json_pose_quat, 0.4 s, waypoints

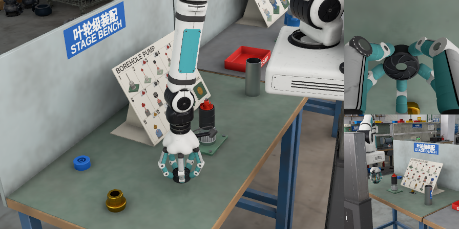R 395 245 56, 0 0 -100, 35 94 0, 49, tips 0 -30 146, 28 -10 146, 19 25 146, -20 28 146, -31 -10 146. Base. Camera 9 1422 951, 29 -82 -49, -95 -30 -5
{"arm": {"position": [0.395, 0.245, 0.056], "rotation": [0.002, 0.178, 0.984, 0.000], "gripper": 0.049, "thumb": [0.000, -0.030, 0.146], "index": [0.028, -0.010, 0.146], "middle": [0.019, 0.025, 0.146], "ring": [-0.020, 0.028, 0.146], "little": [-0.031, -0.010, 0.146]}, "base": [0.000, 0.000, 0.000]}

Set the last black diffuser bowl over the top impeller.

{"arm": {"position": [0.390, 0.146, 0.157], "rotation": [0.002, 0.268, 0.963, -0.002], "gripper": 0.034, "thumb": [0.000, -0.020, 0.142], "index": [0.015, -0.005, 0.140], "middle": [0.010, 0.014, 0.140], "ring": [-0.011, 0.014, 0.141], "little": [-0.015, -0.005, 0.140]}}
